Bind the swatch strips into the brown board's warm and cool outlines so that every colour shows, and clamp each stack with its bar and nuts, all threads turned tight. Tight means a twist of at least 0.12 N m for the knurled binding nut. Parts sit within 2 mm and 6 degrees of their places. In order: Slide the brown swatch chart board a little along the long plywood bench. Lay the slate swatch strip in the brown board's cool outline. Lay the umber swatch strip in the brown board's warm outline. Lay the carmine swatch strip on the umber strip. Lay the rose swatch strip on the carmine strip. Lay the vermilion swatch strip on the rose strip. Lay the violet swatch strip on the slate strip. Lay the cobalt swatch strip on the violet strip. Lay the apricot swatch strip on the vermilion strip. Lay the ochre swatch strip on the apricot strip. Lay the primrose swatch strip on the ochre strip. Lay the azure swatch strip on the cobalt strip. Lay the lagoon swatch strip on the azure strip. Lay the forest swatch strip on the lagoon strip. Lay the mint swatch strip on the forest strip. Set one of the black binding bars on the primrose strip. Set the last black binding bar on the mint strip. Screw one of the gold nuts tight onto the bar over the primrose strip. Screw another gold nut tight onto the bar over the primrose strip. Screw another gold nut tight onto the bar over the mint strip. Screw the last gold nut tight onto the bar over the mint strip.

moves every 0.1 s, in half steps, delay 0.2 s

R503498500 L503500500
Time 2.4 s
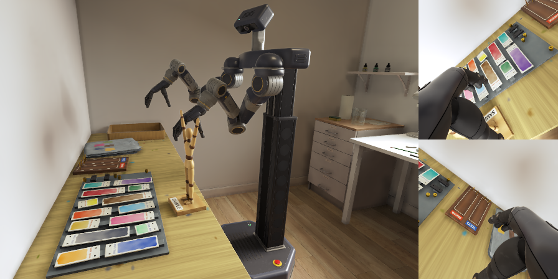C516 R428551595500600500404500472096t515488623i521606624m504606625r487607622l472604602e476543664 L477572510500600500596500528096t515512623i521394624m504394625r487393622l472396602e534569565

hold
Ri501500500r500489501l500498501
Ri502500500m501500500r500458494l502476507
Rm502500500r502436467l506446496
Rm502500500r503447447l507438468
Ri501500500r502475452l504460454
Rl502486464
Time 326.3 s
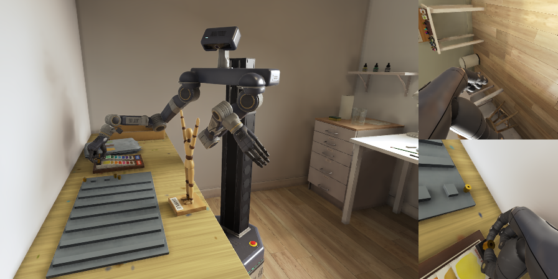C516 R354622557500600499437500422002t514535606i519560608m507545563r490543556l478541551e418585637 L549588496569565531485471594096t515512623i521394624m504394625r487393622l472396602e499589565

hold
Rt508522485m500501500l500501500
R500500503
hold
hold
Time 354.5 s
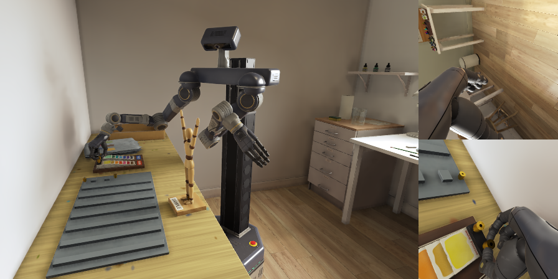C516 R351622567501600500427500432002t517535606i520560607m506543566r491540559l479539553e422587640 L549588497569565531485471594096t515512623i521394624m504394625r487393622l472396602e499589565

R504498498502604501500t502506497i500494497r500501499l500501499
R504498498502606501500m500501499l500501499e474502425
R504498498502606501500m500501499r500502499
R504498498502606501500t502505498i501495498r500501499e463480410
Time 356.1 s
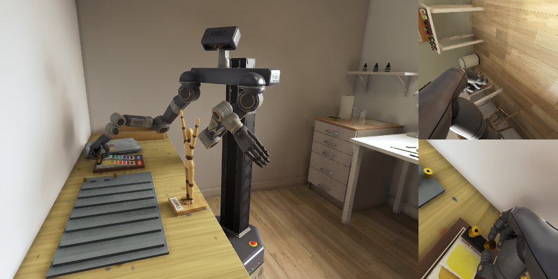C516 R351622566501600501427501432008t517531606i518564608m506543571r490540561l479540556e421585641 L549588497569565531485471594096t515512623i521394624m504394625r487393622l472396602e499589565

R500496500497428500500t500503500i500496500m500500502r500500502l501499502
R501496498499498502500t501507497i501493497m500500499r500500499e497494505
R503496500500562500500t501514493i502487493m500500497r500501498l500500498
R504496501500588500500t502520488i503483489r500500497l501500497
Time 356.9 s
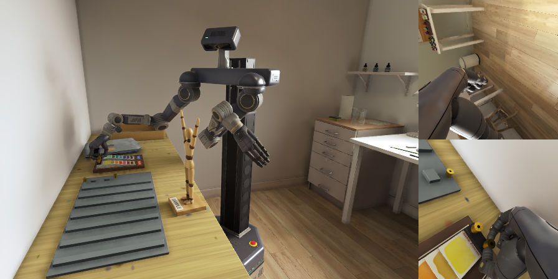C516 R351622567501600500416500446002t517535606i518561607m507543570r491540562l479539556e422587639 L549588497569565531485471594096t515512623i521394624m504394625r487393622l472396602e499589565

R504498498500606500500t502512493i501488494m500500497r500500497l500500498
R504498498502606501500t503510494i500491495m500500497l500501498e465488414
R502496497503606500500t503508495i500492496m500500497l500500498
R504496498503578500500t501504498i501496498m500500499l501500500
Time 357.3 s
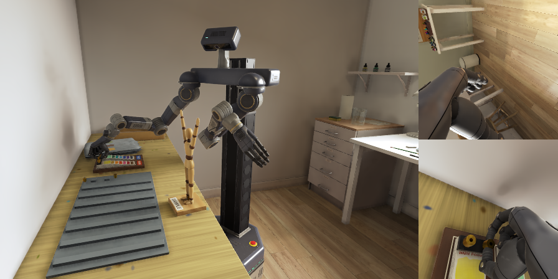C516 R352622566500600499402501521002t517535606i519560608m507543566r491540559l479540554e417588624 L549588497569565531485471595096t515512623i521394624m504394625r487393622l472396602e499589565

Rt500501500i501500500m500500502r500500501l500499501
R502496501500478500500t500499500i501502500
R500498503500430500500t500497500i501503500l500500501e518512562
R500498503500404500500
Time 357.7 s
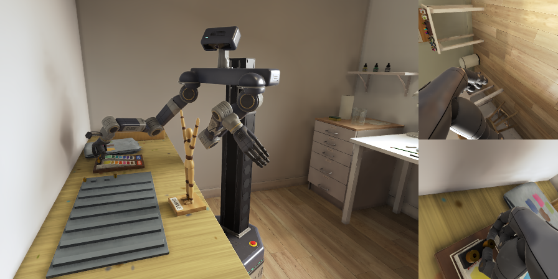C516 R352622566500600500416500554004t516534607i520561608m507543566r491540559l479539554e415587617 L549588496569565531485471594096t515512623i521394624m504394625r487393622l472396602e499589565

R502498501501396498500e528508581
R502500501500394500500
R502500501500394500500t500499500i499500500m500500503r500500502l500500502e513486568
R502498501500398500500m500500505r500500504l500500504
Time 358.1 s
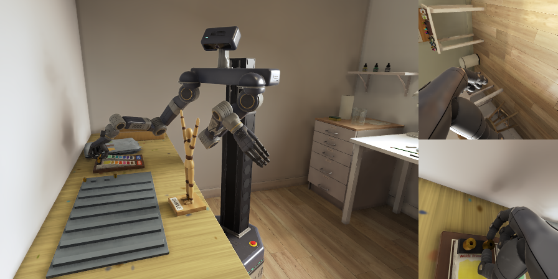C516 R351622566501600501400501492007t517532606i520563608m507543567r491540559l479539554e421589634 L549588497569565531485471594096t515512623i521394624m504394625r487393622l472396602e499589565

R499498502498404499500i498500500m500500506
R500498500498408499500t501502500i499499500m500500505r499500505l500500504
R500496500498410499500t501508497i500493497m500500501r499500502l500500501
R498496499497416500500t501503500i500498500m500500502r500500503l500500502
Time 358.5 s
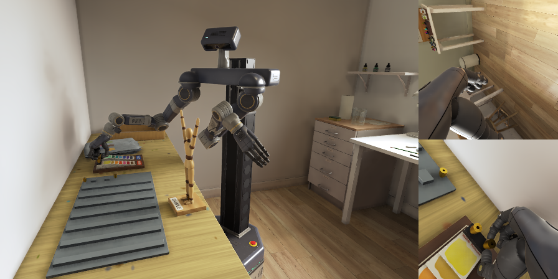C516 R351622566501600501439501421007t517531606i518563608m507543573r491540564l479539558e419582643 L549588497569565531485471594096t515512623i521394624m504394625r487393622l472396602e499589565

R501496498497446500500t501508496i501491496m500500499r500500499l500500499
R503496500t502514493i503486492m500500497r500500497l501500497
Rt502518490i504483489r500500497l501500497
Rt501516491i503484490m500500497r500500497
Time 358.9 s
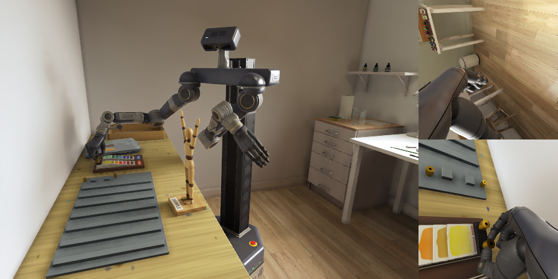C516 R351622566500600500475500403003t518535606i518561607m507543573r490540565l478539559e414578640 L549588496569565531485471594096t515512623i521394624m504394625r487393622l472396602e499589565

R503498500500506500500t502515492i502484491m500500497r500500497l501501498
R503500500500540500500t502513492i503486492m500500497l501501498e521522505
R503500500502576501500t503511493i502487493m500500497r500500497l500500498e538540505
R503500500502592501500t503510494i501489494m500500497r500501497l500500498
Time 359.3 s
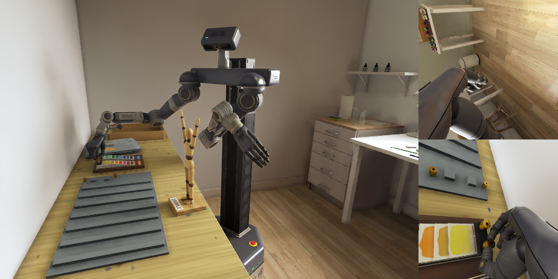C516 R351622566500600500470500405002t517535606i519561608m507543569r490540561l479540555e416580641 L549588497569565531485471594096t515512623i521394624m504394625r487393622l472396602e499589565

R504500498500596500500t503510495i500490495m500500497l500500498
R506500499500598500500t503509496m500500497r500501498l500501498
R506498499500602500500t503508496i501492496m500501498l500501498
R504498498502606501500r499501499e487514439
